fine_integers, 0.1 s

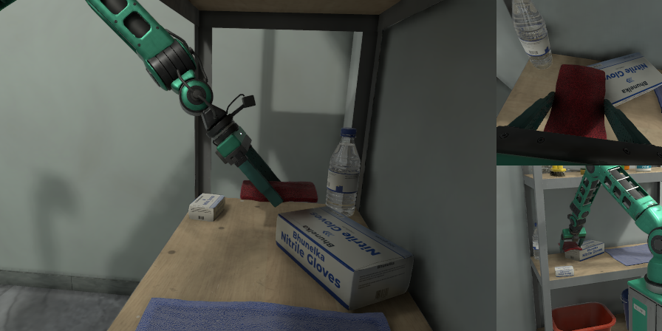R 330 -864 104, -9 -67 -74, -99 14 -1, 103. Camera -381 -747 347, 97 -7 -25, -6 -100 4
32953,-86431,10398,16410,-18988,6505,10314

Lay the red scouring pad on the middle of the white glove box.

31306,-87322,10748,14638,-20079,5815,10300
